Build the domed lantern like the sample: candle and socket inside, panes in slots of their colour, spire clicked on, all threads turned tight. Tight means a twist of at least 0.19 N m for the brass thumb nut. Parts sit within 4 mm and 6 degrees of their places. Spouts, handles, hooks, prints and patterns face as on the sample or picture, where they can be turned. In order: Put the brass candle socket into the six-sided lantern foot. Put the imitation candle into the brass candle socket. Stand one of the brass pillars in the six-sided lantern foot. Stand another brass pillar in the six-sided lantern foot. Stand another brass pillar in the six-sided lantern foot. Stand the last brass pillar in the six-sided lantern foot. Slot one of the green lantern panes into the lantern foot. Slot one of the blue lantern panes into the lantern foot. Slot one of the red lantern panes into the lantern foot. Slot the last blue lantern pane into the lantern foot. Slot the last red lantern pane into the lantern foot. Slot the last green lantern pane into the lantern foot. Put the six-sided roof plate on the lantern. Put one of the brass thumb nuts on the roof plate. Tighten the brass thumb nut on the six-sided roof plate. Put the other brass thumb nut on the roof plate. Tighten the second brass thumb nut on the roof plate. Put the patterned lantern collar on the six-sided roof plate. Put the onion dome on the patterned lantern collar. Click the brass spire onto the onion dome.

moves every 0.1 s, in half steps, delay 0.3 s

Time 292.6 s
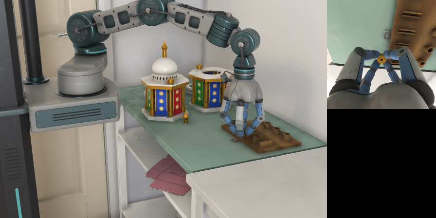C519 R560618555501600500596499473020t500480656i521500657m500519657r482500657e497533585

R499484562500464502500e490496529
R499486562500464500500
R497486562502464500500
R499484562502464500500
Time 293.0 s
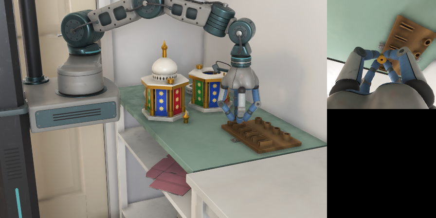C519 R560613568501600500600499499020t500480656i521500657m500519657r482500657e494529592

R501484562500464500500
R499484562500464500500
R497482562500464500500
R499480562500464500500
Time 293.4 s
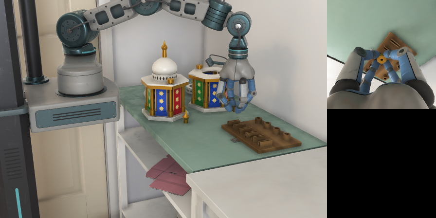C519 R559610581501600501597499526020t500480656i521500657m500519657r482500657e491527598

R499480562500464500500e492498527
R499480560500464502500e492500527
R497478558500464500500e494496526
R497476558500464500500e492496525
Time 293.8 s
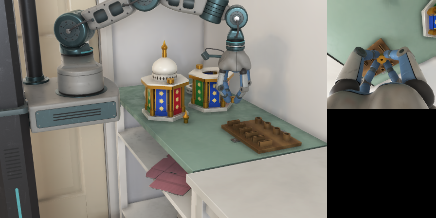C519 R559606595501600500586499550020t500480656i521500657m500519657r482500657e489525604

R497474560500464500500e496492528
R499472560500466500500t500512494i478500488m501479488r519500490e498490528
R499474558502466500500e498494522
R499472558502464500500
